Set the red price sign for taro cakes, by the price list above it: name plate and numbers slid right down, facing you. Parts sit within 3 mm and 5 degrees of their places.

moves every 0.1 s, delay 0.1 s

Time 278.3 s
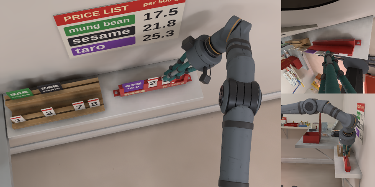C570 R520801378440579487556552564008e557725332

R500500500500500500521
hold
hold
hold
hold
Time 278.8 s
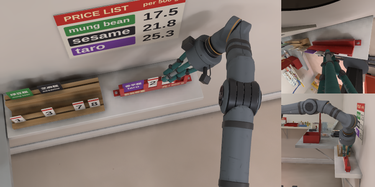C570 R520801378440579487556552564022e557725332

hold
R500499500
R500493499
R500486499
R496478497
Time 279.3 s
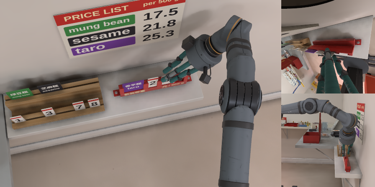C570 R520798378440579488556552564029e557723331

R490475495
R477480492e480480490
R464489488500500499500e469482489
R454496486
R451500485501500498500
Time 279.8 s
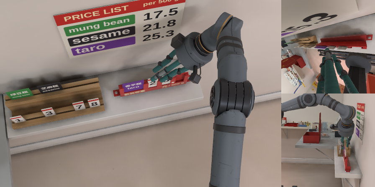C570 R508790374441580488557552564029e549714327

R452501485
R452500485
R452500486501499499500
R451500485
R451500485501500499500
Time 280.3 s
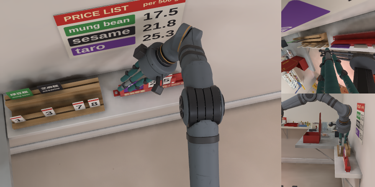C570 R482790365442581489557549565029e530708320

R452500485501500498500
R452500485
R451500486501500499500
R451502487
R451504487501500499500
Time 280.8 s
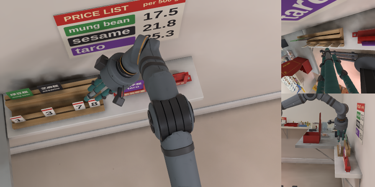C570 R453790356445583490559547566029e509706312

R453507487
R456509489
R463510492
R471509494
R480507496
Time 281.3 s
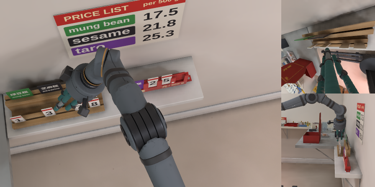C570 R432794351446583490559547566029e498711309

R486504497
R493502499
hold
hold
hold
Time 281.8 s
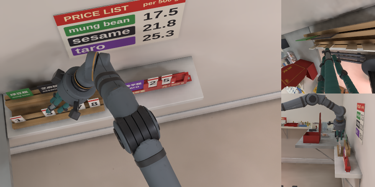C570 R427796350445583490559547566029e494714309

R496504500
R491508500
R487513499
R487515500
R489515500
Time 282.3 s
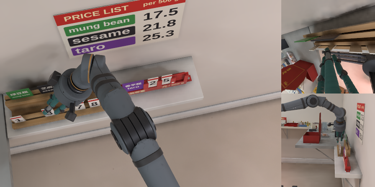C570 R423800349445583490559547566029e492718309

R493514500
R495513500
R496510499
R498506500
hold
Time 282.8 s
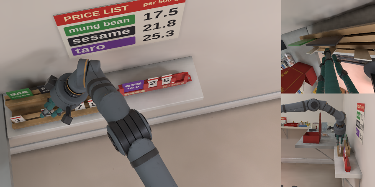C570 R420807349445583490559547566029e489725310

hold
hold
R500500500500500500471
hold
R500500499
hold
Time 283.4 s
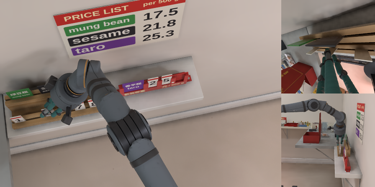C570 R420807349445583490559547566023e489725310

hold
hold
hold
hold
hold
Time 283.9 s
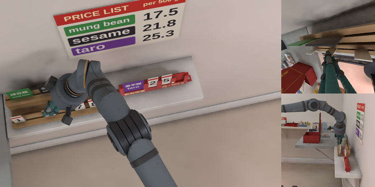C570 R420807349445583490559547566009e489725310

hold
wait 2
R500498500
R500492500
R501484499
R502477497
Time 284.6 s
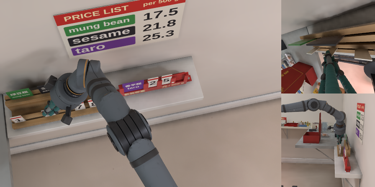C570 R420805349445583490559547566008e490724309

R505472495
R514468495e508472490
R524468496
R537477502499500499500
R547488509499500498500
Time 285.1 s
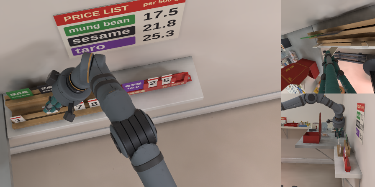C570 R426790347445583491559546566008e493710305

R553496513499499498500
R553498514499499498500
R553498514499500498500
R553498514499500498500
R553499514499500498500
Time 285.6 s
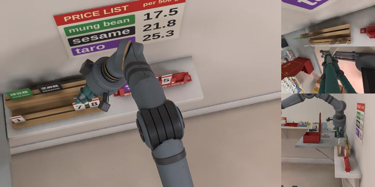C570 R455787354447585491560545566008e512701310

R553498514499499498500
R552498513499499498500
R552498513500500498500
R552498513500500498500
R552498514499500498500
